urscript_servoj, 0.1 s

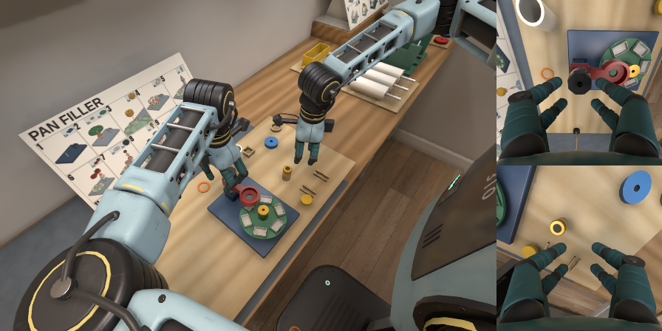R joints 95 47 -112 118 -96 72 -52, 396 -156 87, 0 0 -100, 55 -84 0, 35, tips 19 -26 131, 19 25 131, -19 25 131, -19 -26 131. L joints 81 26 -88 91 -98 89 -114, 482 64 131, 0 0 -100, -100 -1 0, 46, tips 18 31 131, 19 -32 131, -19 -27 131, -19 27 131. Torso joints 713. Base. Camera 204 262 608, 43 -43 -79, -74 -67 -3
servoj([1.6505, 0.8246, -1.9627, 2.0661, -1.6834, 1.2533, -0.9015]) # right
rq_move(176) # right
set_thumb([0.019, -0.026, 0.131]) # right
set_index([0.019, 0.025, 0.131]) # right
set_middle([-0.019, 0.025, 0.131]) # right
set_ring([-0.019, -0.026, 0.131]) # right
servoj([1.4185, 0.4452, -1.5282, 1.5908, -1.7145, 1.5511, -1.9874]) # left
rq_move(150) # left
set_thumb([0.018, 0.031, 0.131]) # left
set_index([0.019, -0.032, 0.131]) # left
set_middle([-0.019, -0.027, 0.131]) # left
set_ring([-0.019, 0.027, 0.131]) # left
set_torso([0.713])
set_base([0.000, 0.000, 0.0000])

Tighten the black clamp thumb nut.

rq_move(175) # right
set_thumb([0.019, -0.025, 0.131]) # right
set_index([0.019, 0.026, 0.132]) # right
set_middle([-0.019, 0.026, 0.131]) # right
set_ring([-0.019, -0.025, 0.132]) # right
servoj([1.3965, 0.4486, -1.5048, 1.6291, -1.7305, 1.5733, -1.3461]) # left
rq_move(159) # left
set_thumb([0.018, 0.029, 0.131]) # left
set_index([0.019, -0.030, 0.131]) # left
set_middle([-0.019, -0.028, 0.131]) # left
set_ring([-0.019, 0.029, 0.131]) # left
set_base([0.000, 0.000, -0.0002])
